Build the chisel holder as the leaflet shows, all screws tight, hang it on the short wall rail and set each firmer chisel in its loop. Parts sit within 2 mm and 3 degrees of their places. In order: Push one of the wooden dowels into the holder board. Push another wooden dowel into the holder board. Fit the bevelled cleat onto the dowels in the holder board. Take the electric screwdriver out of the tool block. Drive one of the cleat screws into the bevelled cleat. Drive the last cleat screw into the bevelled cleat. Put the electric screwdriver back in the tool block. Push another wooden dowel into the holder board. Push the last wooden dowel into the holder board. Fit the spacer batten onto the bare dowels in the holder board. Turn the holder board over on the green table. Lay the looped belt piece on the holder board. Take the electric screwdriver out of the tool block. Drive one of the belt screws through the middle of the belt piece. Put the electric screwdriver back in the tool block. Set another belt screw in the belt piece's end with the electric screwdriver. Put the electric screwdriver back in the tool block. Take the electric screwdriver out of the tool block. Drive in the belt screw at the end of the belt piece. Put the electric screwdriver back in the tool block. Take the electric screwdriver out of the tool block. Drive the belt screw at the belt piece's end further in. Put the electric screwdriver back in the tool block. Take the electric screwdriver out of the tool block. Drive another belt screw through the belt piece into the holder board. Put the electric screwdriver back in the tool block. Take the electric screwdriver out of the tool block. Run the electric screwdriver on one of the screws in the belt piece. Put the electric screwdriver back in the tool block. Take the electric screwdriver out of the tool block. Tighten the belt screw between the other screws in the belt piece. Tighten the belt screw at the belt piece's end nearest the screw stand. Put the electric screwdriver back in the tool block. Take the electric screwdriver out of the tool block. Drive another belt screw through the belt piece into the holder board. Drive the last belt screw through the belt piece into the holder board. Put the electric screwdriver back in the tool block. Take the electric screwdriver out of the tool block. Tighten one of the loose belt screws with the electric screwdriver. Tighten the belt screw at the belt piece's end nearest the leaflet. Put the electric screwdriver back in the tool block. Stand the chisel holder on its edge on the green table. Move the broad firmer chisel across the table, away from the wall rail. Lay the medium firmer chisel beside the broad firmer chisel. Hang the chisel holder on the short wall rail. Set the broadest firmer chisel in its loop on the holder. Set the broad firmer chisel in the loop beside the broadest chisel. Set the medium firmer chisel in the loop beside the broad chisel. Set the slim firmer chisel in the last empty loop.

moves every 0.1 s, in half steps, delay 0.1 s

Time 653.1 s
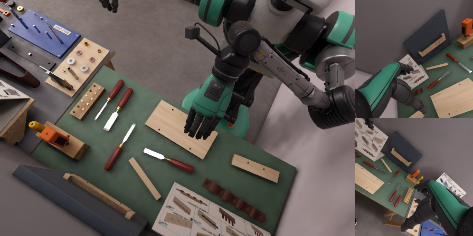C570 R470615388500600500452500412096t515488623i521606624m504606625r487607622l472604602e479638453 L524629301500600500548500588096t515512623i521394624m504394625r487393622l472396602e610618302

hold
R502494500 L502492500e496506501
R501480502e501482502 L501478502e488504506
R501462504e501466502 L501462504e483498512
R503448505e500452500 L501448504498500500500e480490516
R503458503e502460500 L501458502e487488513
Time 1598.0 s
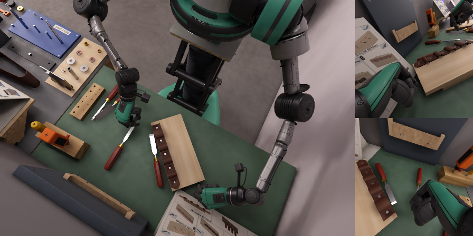C570 R471704317535593491437517424000t521544580i517548624m506543574r490540566l478539560e429652415 L536716255470592526593522529000t521456581i517452625m506456574r490460566l478461560e609658319

L497516514
L498506524500494500500
L503502533500488500500e550500524
L504500538500486500500
L503500540500486500500
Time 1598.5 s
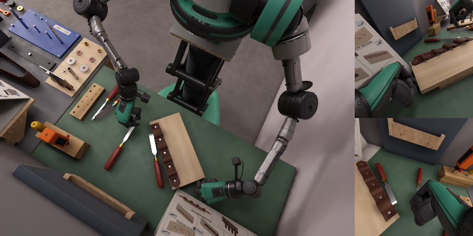C570 R471704317535593491437517424000t521544580i517548624m506543574r490540566l478539560e429652415 L536719260469592524592521534000t521456581i517452624m506456574r490460566l478461560e614659322

L503500542500486500500
L501500539500484500500
L501500539500484502500
L503500540500484502500
L504500538500484500500
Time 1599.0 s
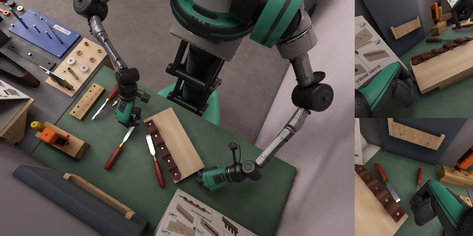C570 R471704317535593491437517424000t521544580i517548624m506543574r490540566l478539560e429652415 L536719270466592519586522546000t521456581i517452624m506456574r490460566l478461560e626657329

L502498535502484500500
L502498535502484500500
L503500531500486500500
L507500516500490500500
L511500498
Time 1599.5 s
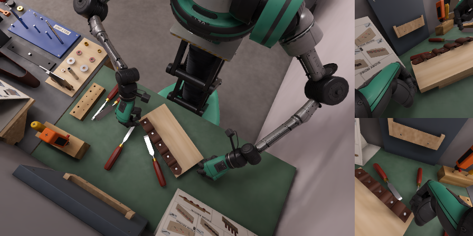C570 R471704317535593491437517424000t521544580i517548624m506543574r490540566l478539560e429652415 L537719278464592515579522558000t521456581i517452624m506456574r490460566l478461560e635651333

L508500492
hold
hold
hold
hold
R501506529498512500500 L494500488500508500500
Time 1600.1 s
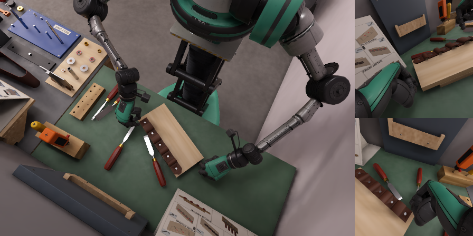C570 R471704317535593491437517424000t521544580i517548624m506543574r490540566l478539560e429652415 L539719277463592515578522559000t521456581i517452624m506456574r490460566l478461560e636651333

R503512560498524500500 L487500476500514500500
R503514575498528500500 L477498474
R502516570498526501500 L469498476
R504524552498522500500 L464500477
R505532532498514500500 L465500475500500500500
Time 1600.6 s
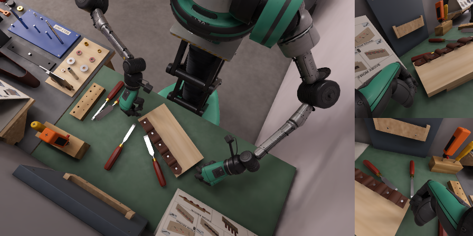C570 R472707330533593483424515437000t521544580i517548624m506543574r490540566l478539560e428653426 L534719273464592517582522553000t521456581i517452624m506456574r490460566l478461560e630656330

R505538513500506500500 L465500475e466510480
R504542501 L465500475
R503540497 L465498475
R500534498 L466500478
R500520500 L478500487
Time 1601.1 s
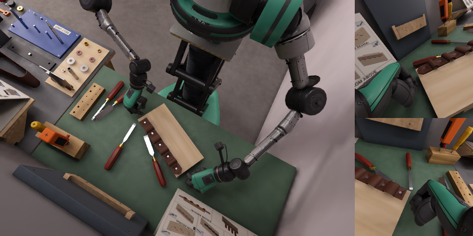C570 R473717333532593481420515442000t521544580i517548624m506543574r490540566l478539560e430657428 L525719266464592517582522553000t521456581i517452624m506456574r490460566l478461560e620659326

hold
R500500500
hold
hold
hold
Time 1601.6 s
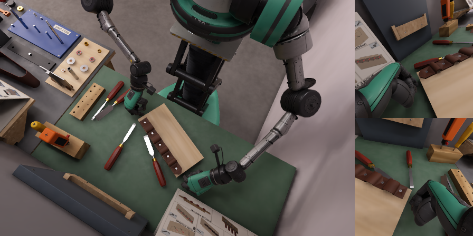C570 R473719333532593481420515442000t521544580i517548624m506543574r490540566l478539560e431658428 L522719265464592517582522553000t521456581i517452624m506456574r490460566l478461560e617660325

R503500497e498498491 L497498503
R506500493 L494498509
R506498491 L491500510
R506498491 L491498510
R506498491 L493498511
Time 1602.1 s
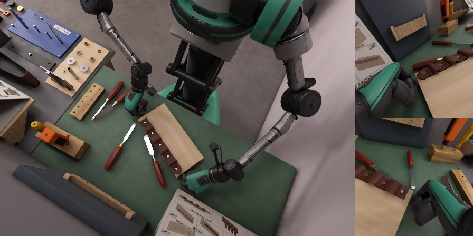C570 R474719332532593481420515442000t521544580i517548624m506543574r490540566l478539560e431658427 L521719266464592517582522554000t521456581i517452624m506456574r490460566l478461560e617660325

R506498491 L494498509
R509498490 L493500511
R511498488 L491500514
R511496488 L491500514
R512496491 L489498514
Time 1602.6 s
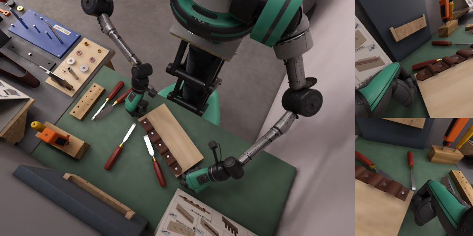C570 R474719331531593481420515442000t521544580i517548624m506543574r490540566l478539560e432659425 L521718267465592516581522554000t521456581i517452624m507456574r490460566l478461560e618660325

R512496491i499504502
hold
hold
Ri500497499
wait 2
R512498491 L491504514
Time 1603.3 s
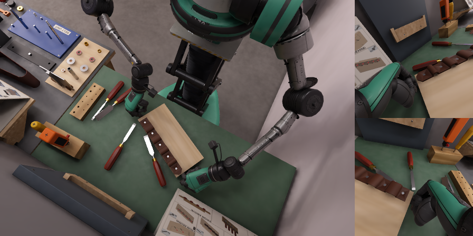C570 R474719331531593481420515442000t521544580i517548625m506543574r490540566l478539560e432659425 L520718267465592516581522554000t521456581i517452624m507456574r490460566l478461560e619659325

R512496491i500498500 L491502514
R513494489 L491500514
R513492489i500499500 L489498514
Ri500501500
hold
Ri500501500
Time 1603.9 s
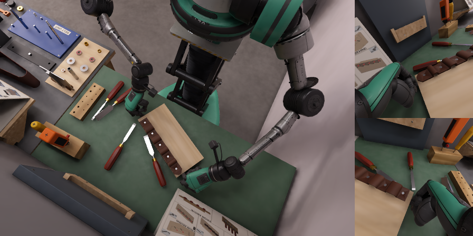C570 R474718331531593482420515442000t521544580i517547624m506543574r490540566l478539560e431658425 L521717267465592516581522554000t521456581i517452624m507456574r490460566l478461560e619659325

R510498490i500499500
Ri500499500
hold
Ri500501500
hold
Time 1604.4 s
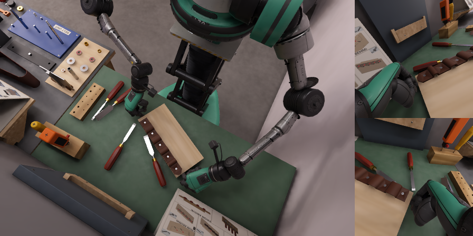C570 R474718331531593481420515442000t521544580i517547624m506543574r490540566l478539560e431658425 L521716266464592515581522554000t521456581i517453624m507456574r490460566l478461560e619659325

hold
R509510488 L489516514
R509518488 L489524514
R509518488
hold
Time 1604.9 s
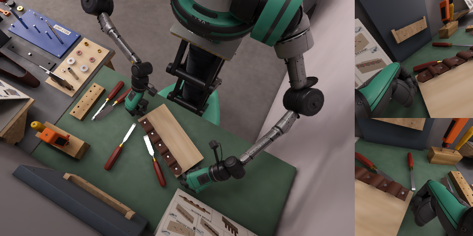C570 R474718331531593481420515442000t521543580i518544623m506544574r490540566l478539560e431658425 L521717266464592515581523554000t521456581i517453624m507456574r490460566l478461560e619659325

R509510488i500502501
hold
hold
Ri499502501
hold
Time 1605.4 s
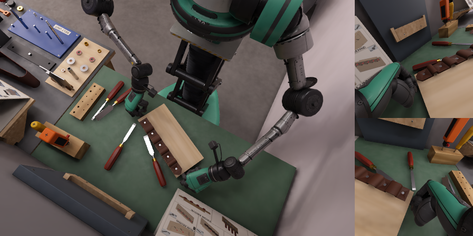C570 R474719331531593481420515442000t521544580i518546624m506543574r490540566l478539560e432659425 L521718267464592516581522554000t521456581i517453624m507456574r490460566l478461560e618660325

hold
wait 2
R510506490 L489514514
R510508490 L489520514
hold
hold
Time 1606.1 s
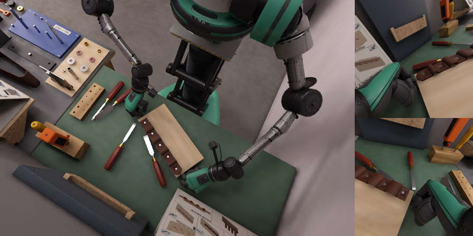C570 R474719331531593481420515442000t521544580i517546624m506543574r490540566l478539560e432659425 L520719266464592515581523554000t521456581i517453624m507456574r490460566l478461560e618660325

hold
R510502490
R512494491 L490500516
R512480491 L490486516
R514458493 L494464517
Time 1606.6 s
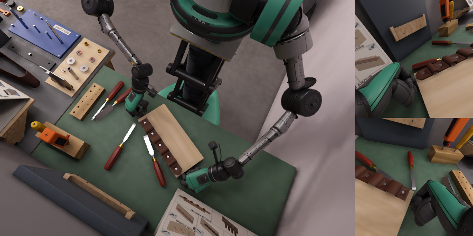C570 R474719331531593481420515442000t521544580i517546624m506543574r490540566l478539560e432659425 L521719267464592516581522554000t521456581i517452624m507456574r490460566l478461560e618660325

R518438494 L497442520
R521426497496496499500i500501500e491482488 L504430526501498502500
R521424499496494499500e487478487 L510428529501496502500
R506434501500492500500 L519434517500494500500
R497440497500492498500i500502501 L514442511502494500500
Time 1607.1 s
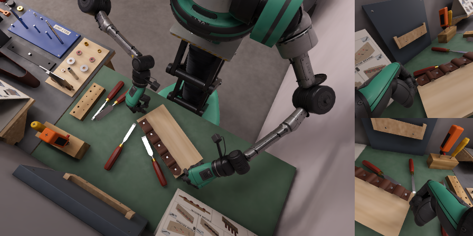C570 R478705331532593481421515440000t521544580i518546624m506544574r490540566l478539560e430655423 L522705270464592515580522555000t521456581i517452625m506456574r490460566l478461560e626653325

R490448491500494498500i500502501 L503448503502494500500
R484460488500496500500 L495460497e506480491
R488478491 L495476497500498500500
R495492497500498500500
R500498500
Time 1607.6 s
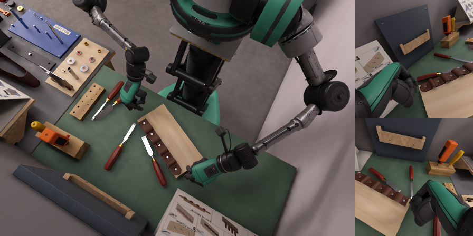C570 R475693329533593482424515437000t521544580i518547624m506544574r490540566l478539560e427651422 L523694271463592514578522559000t521456581i517452625m506456574r490460566l478461560e630647324

hold
hold
hold
R496520507501514502500 L495520487501494496500
R491542514501528502500 L492540473503488495500
R488554516501534504500 L491548469504484493500
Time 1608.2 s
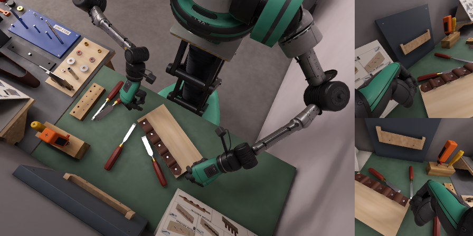C570 R475694330532593482422515439000t521544580i518547624m506544574r490540566l478539560e427652422 L523695270464592514577521560000t521456581i517452625m506456574r490460566l478461560e629647324

R489552514499532504500 L493546470502486492500
R493550511499520504500 L496548481501490496500
R497548505 L500548492
R499548504e505506503 L503548497
R499546504 L502546499
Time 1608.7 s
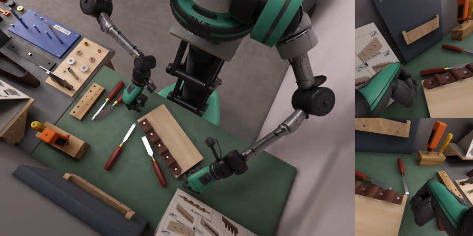C570 R472708332525594476411513457000t521544580i518547624m506544574r490540566l478539560e431658424 L522708264466593513572516568000t521456581i517452625m506456574r490460566l478461560e623654323

R500536502 L500536500
R502526500 L500524500
R500518498 L500518500
R500518498 L500518502
R500516500 L500516502
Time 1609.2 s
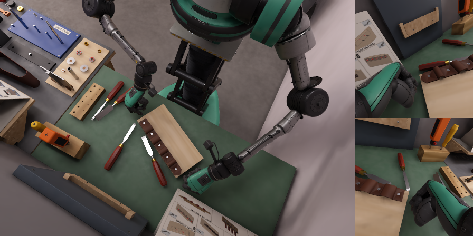C570 R472716333525594476411512456000t521544580i518547624m506544574r490540566l478539560e433660424 L522716264466593513572517568000t521456581i517452625m506456574r490460566l478461560e621657324

R500514500 L500514502
hold
hold
hold
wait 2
R506500493 L494498507
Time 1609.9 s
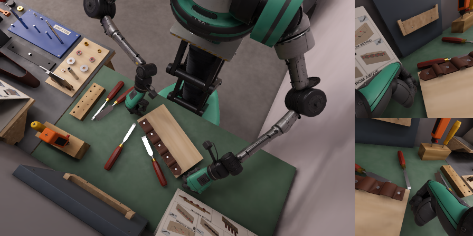C570 R472719333525594476411512456000t521544580i518547624m506544574r490540566l478539560e433661424 L522719264466593512572517568000t521456581i517452625m506456574r490460566l478461560e620658324

R509500488 L489498512
R511498486 L489500514
R509498488 L491502512
R509498490500500498500
hold
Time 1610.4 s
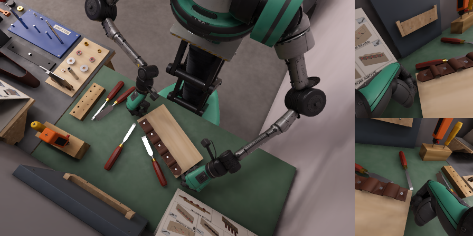C570 R474719331524594476411512457000t521544580i518547624m506543574r490540566l478539560e435662422 L520719266467594512571517568000t521456581i517452625m506456574r490460566l478461560e620658325

hold
hold
R506498491 L490500508
R506492491 L492494508
R506486491 L492488508
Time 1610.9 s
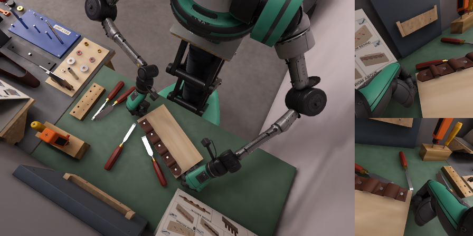C570 R474718331525594477411513457000t521544580i517547624m506543574r490540566l478539560e434662422 L520718266467594512571517568000t521456581i517452625m506456574r490460566l478461560e620658325

R506484491 L491486510
R506488493 L490490510500502500500
hold
L490500510502502500500
hold
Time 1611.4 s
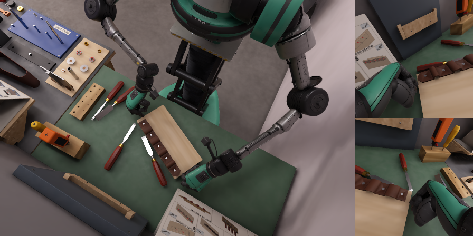C570 R474715331525594476411513457000t521544580i517548624m506543574r490540566l478539560e434661422 L520715266467594511572517568000t521456581i517452625m506456575r490460566l478461560e621657324

hold
R501506496497490505500 L496508501500510502500
R498506501493480513500 L497510493497520503500
R495508505492476517500 L497508487497524503500
R492510508494478515500 L499508485497522503500
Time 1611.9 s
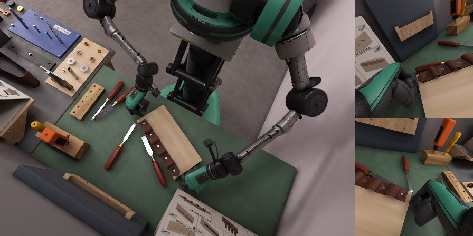C570 R473716331521595475414506449000t521544580i518547624m506543574r490540566l478539560e433661423 L520715265466593513577519561000t521456581i517452624m507456574r490460566l478461560e620657323

R495514505496484509500e491490510 L498512489497514503500
R497520503e497496503 L501518496498504501500
L502516500
R500506502
R500500500
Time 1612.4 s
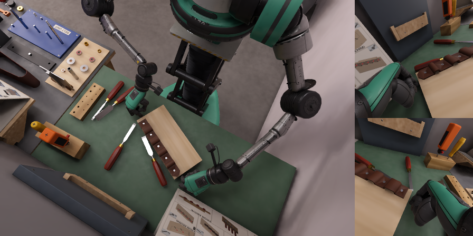C570 R472719332518595475419500441000t521544580i518547624m506543574r490540566l478539560e432659425 L520719264466593514581521554000t521456581i517452624m506456574r490460566l478461560e616659323

hold
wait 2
R503500497 L497500503
R506500493500502502500 L493500504500502500500
R506498491 L492500506
R504498491500502500500 L492500506
